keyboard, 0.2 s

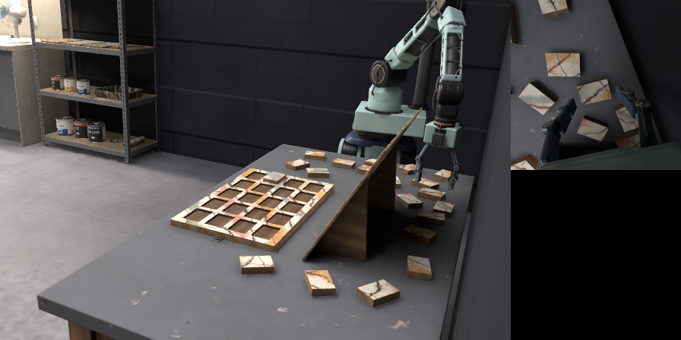R 593 540 1500, -1 100 0, 80 1 -61, 91. Base. Camera 599, 1 33 94, 100 -4 0

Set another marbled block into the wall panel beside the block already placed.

> f2 s1
